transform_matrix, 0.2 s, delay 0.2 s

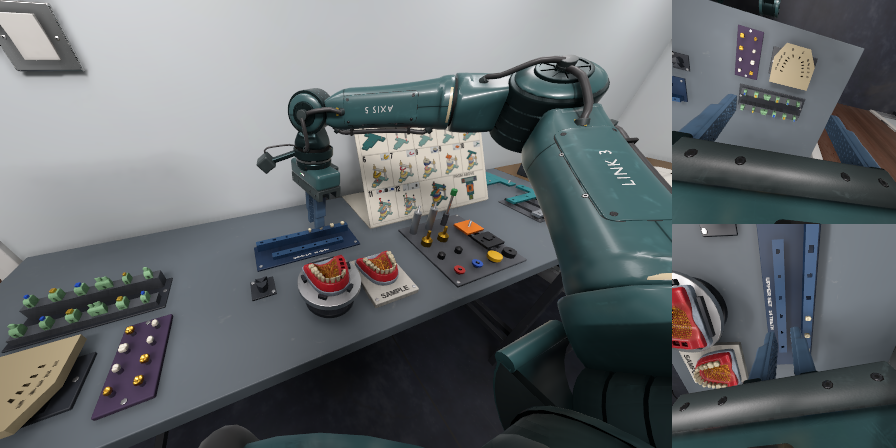R 494 -150 80, 0 2 -100, 99 17 0, 18. L 380 268 257, 0 0 -100, 0 100 0, 110. Base. Head -23 35. Camera 110 -34 346, 75 -32 -57, -39 -92 0
right matrix: -0.170 0.985 0.002 0.494 0.985 0.170 0.018 -0.150 0.018 0.005 -1.000 0.080; gripper: 0.018
left matrix: -1.000 -0.001 0.002 0.380 -0.001 1.000 0.001 0.268 -0.002 0.001 -1.000 0.257; gripper: 0.110
base: 0.000 0.000 0.000
head: -0.400 0.611

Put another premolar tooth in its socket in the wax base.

right matrix: 0.018 1.000 0.003 0.529 1.000 -0.018 0.006 -0.151 0.006 0.003 -1.000 0.052
left matrix: -1.000 -0.001 0.001 0.380 -0.001 1.000 0.000 0.268 -0.001 0.000 -1.000 0.257
